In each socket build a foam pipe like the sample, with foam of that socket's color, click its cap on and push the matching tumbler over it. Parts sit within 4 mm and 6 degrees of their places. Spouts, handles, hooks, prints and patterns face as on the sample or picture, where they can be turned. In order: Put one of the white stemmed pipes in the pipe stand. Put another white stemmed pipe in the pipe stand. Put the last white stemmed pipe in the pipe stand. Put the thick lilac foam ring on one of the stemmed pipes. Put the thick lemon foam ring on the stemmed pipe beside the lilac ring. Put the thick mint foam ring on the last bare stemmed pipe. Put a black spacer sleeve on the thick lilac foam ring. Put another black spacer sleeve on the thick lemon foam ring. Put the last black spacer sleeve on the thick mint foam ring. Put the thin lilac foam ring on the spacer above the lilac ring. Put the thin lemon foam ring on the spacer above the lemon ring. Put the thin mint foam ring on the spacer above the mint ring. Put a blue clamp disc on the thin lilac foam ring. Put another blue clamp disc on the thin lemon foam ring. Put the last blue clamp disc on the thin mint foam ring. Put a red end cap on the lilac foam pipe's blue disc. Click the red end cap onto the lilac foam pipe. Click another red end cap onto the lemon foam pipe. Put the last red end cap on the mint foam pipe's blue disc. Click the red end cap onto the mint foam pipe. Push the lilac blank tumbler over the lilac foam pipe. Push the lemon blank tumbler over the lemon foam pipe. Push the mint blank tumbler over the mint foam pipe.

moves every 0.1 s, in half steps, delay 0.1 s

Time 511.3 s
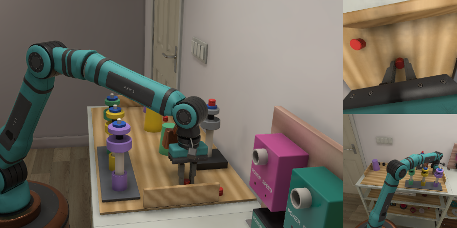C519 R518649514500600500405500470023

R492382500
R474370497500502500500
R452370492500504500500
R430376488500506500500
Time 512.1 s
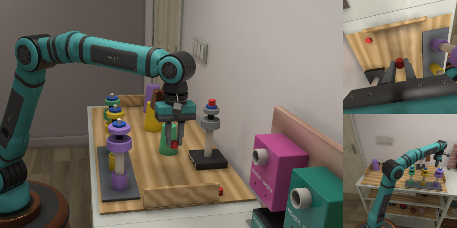C519 R506614511500600501404501473023

R395402481498506501500
R393404481500506500500
R391408480501506502500
R386418479501506502500
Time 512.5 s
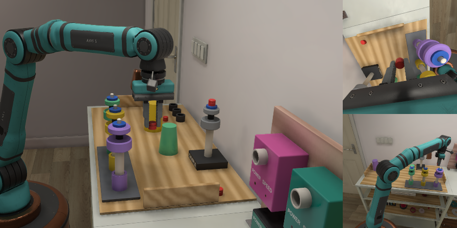C519 R489598508501600500403501476023

R388432479
R411468485500504500500
R439500490
R470518496
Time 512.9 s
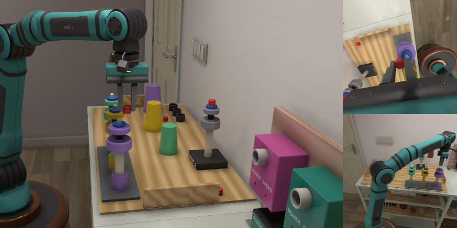C519 R472587504500600500402500479023

hold
hold
hold
hold
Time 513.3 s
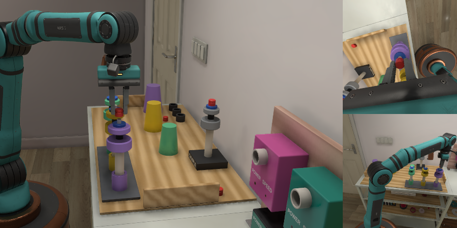C519 R468589504500600500402500479023

R499504502
R499510502
R499516502
R499518502
R499518502
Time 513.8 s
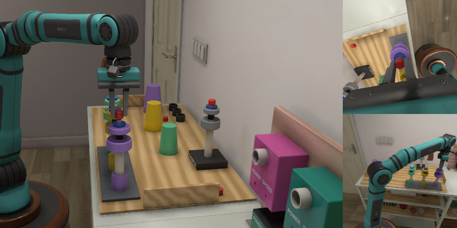C519 R468591503500600500402500479023

R499516502
R499514502
R499514502
R497518503
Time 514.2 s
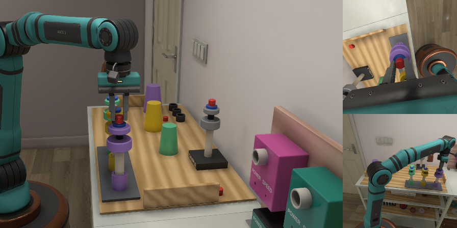C519 R468594503500600500402500479023

R499524502
R499526502
hold
hold
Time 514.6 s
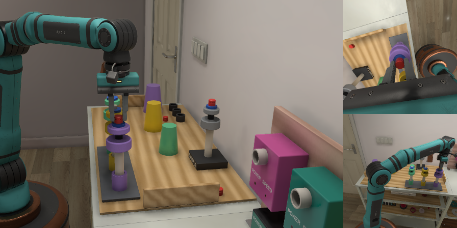C519 R468595504501600500402501479023

hold
hold
R500528500
R500532500
R500534500
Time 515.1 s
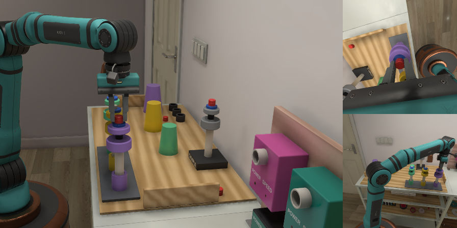C519 R468595504501600500402501479023

hold
hold
hold
R500512500
R500500500501500502513
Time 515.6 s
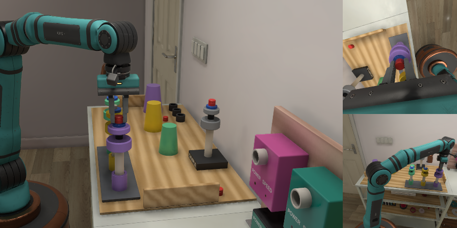C519 R468596504501600500402501479023

R500496500
hold
hold
hold
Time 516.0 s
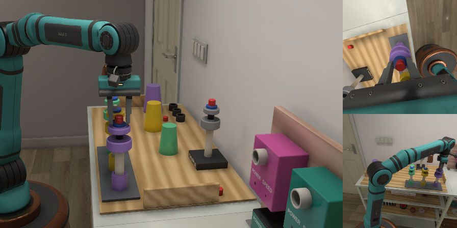C519 R468596503500600500402500479036

hold
hold
R499474502
R499456502
R499454502
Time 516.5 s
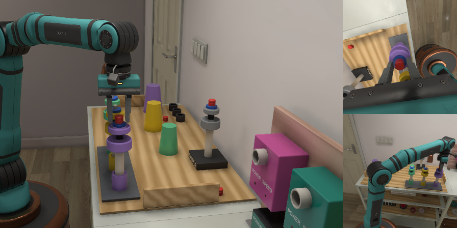C519 R468595503500600500402500479036

R499470502
hold
R499494502
hold
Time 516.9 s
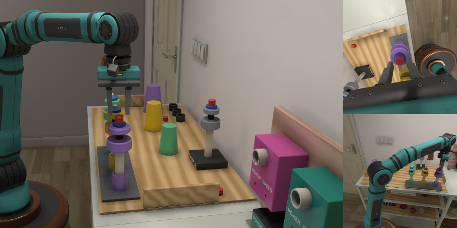C519 R468590503500600500402500479036

R499496502500500500464
R499498502
hold
hold
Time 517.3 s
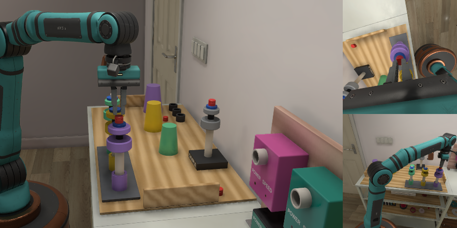C519 R468590503500600500402500479010

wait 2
R499500502
R499502502
R499508502
R499512504
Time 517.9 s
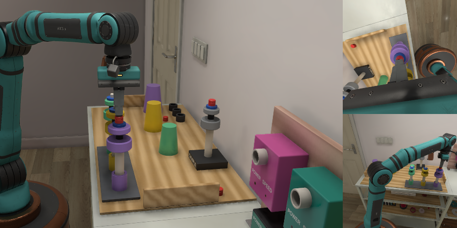C519 R468590503500600500402500479000

R499518504
R499522504
R499532502
R501542502
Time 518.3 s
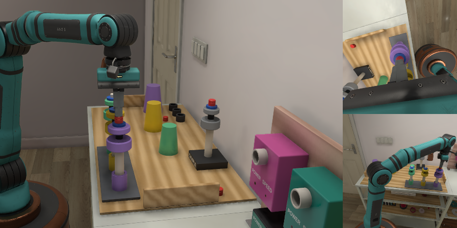C519 R468591504500600500402500480000

R500548500
R502546499
hold
hold
R502520499
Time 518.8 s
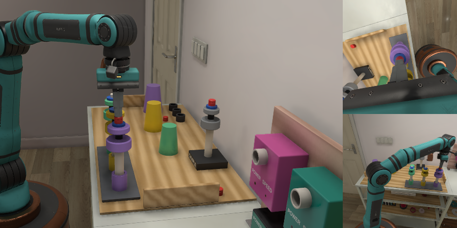C519 R468591504501600499402501480000

R502496499
R502492499
hold
R495492504
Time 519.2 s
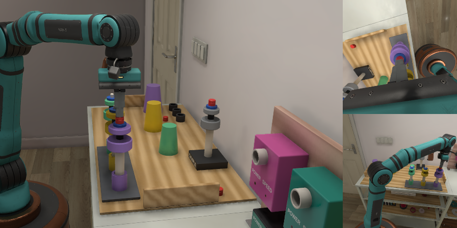C519 R469591503500600500402500479000

hold
hold
hold
R505474503500502500500
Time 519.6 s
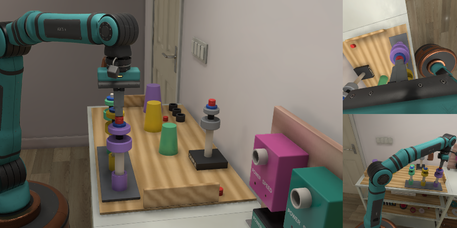C519 R468591503500600500402500479000

R516456504500504500536
R551458503500506500500
R586482503498506501500
R611518503498508501500
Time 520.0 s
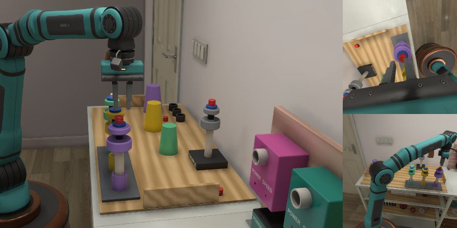C519 R472585504500600500402500482034

R619548503500508500500
R615566504499508498500
R613574502499508498500
R611580503499508498500
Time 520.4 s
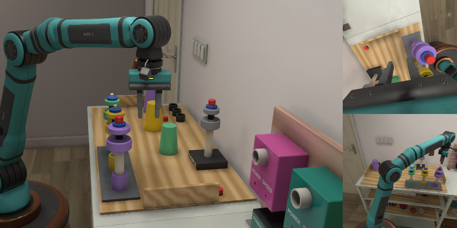C519 R489591503499600500401499485036

R609584503500508500500
R607588504500508500500
R604588503500508500500
R604588503499508498500
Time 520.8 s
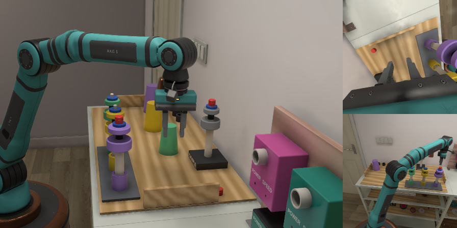C519 R509607504499600500400499491036

R602588503499510498500
R602588503499510498500
R602590503499508498500
R601590504499508498500
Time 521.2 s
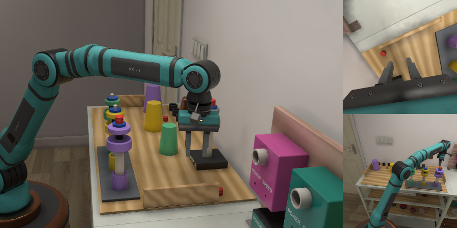C519 R526622504499600500400499496036

R594588501500508500500
R573576503
R551560503500504500500
R526536503
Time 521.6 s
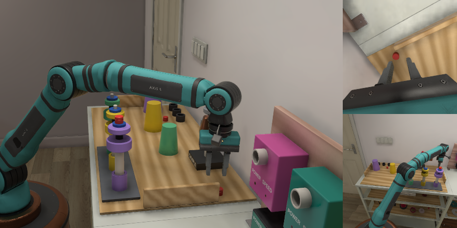C519 R539634504499600500400499500036

hold
hold
hold
R498516501
R500532500
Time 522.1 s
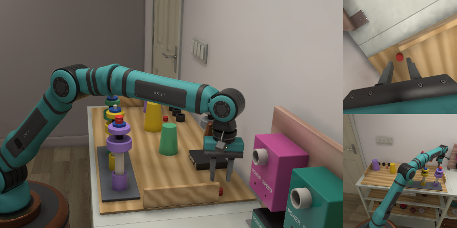C519 R543639504500600500400500501036

R501548502
R501550502
R499538502
R499524502
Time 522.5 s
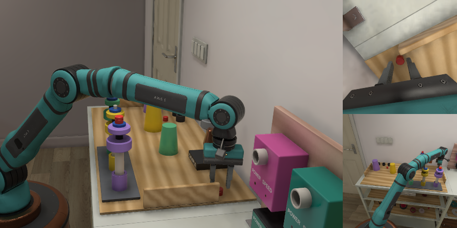C519 R543646504499600500400499501036

hold
R499502502
hold
R498498501500500500478
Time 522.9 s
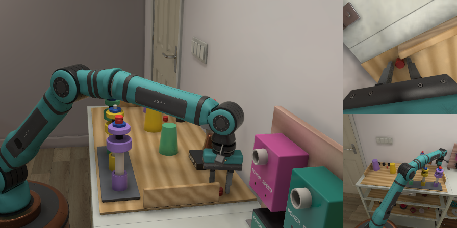C519 R543649504500600500400500501036

hold
hold
hold
hold
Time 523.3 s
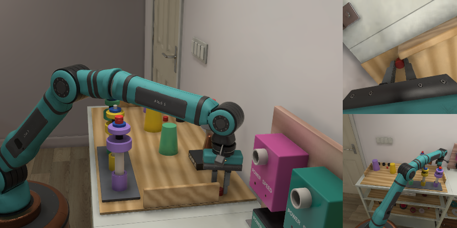C519 R543649504500600500400500501023

hold
R497474503
R497446503
R491408505499500498500
R485380506
R472366512
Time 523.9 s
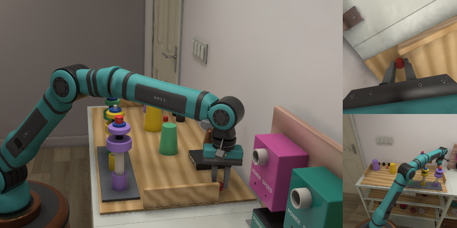C519 R543643504500600500400500501023

R461362517500502500500
R446370521500508500500
R435376526500514500500
R419386530500522500500
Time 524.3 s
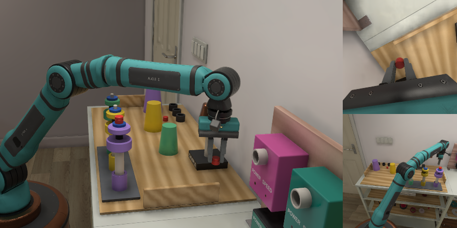C519 R538625505500600500400500501023

R408394535500528500500
R399406540501532502500
R391416542500532500500
R385428544500532500500
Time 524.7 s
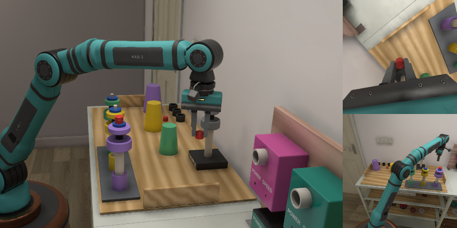C519 R524605511500600500401500516023

R380436545500532500500
R374444549500532500500
R373450549501532502500
R371454550500532500500
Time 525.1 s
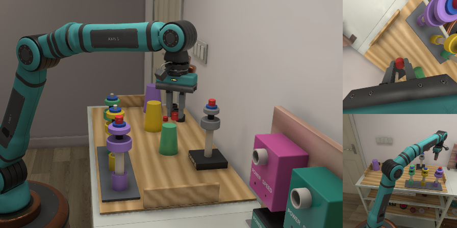C519 R508595517500600500405500531023

R370458548500532500500
R371462550500534500500
R369468550501534502500
R371478550501532502500
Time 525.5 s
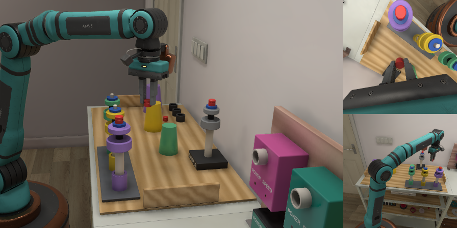C519 R484588525501600500413501550023

R376492548500530500500
R404512537500524500500
R436526524500518500500
R470526512
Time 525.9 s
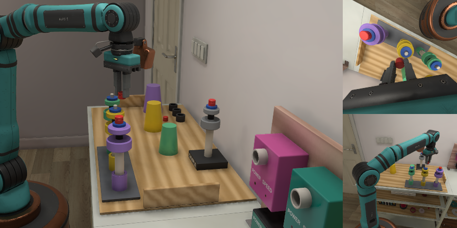C519 R467586532500600500422500563023

R489516505
R497504503500502500500
hold
hold
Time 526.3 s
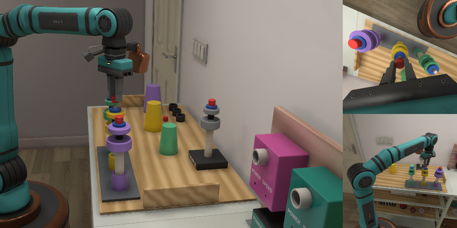C519 R461590534500600500426500567023

hold
R499504502
R499510502
R499516502
R499518502
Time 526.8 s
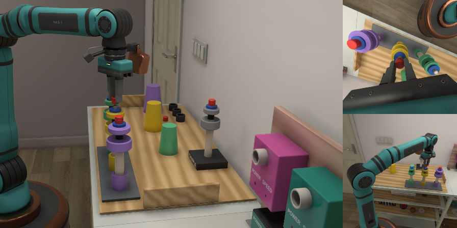C519 R461590534500600500426500567023

R499518502
R498516501
R498514501
R498514501
